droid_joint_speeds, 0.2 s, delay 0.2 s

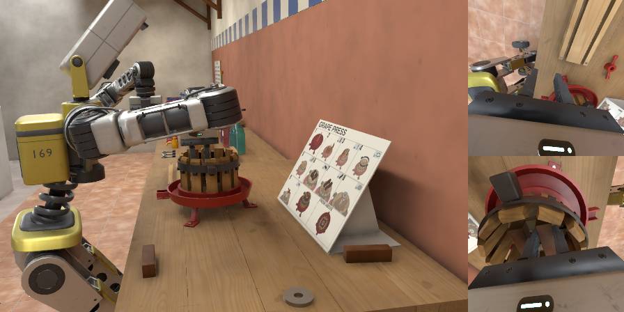R joints 102 30 -91 117 -80 84 10, 355 -48 152, 3 9 -100, -97 24 -1, 27. L joints 109 70 -74 137 -59 108 -31, 259 241 233, 0 0 -100, 97 -24 0, 33. Torso joints 326. Base. Camera -2 -1181 445, 37 90 -22, 92 -39 -3

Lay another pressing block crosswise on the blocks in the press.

[0.02, 0.00, 0.02, -0.01, 0.02, 0.02, 0.00, 0.62, 0.00, 0.00, 0.00, 0.00, 0.00, 0.00, 0.00, 0.70, 0.000, 0.000, 0.000, 0.00]
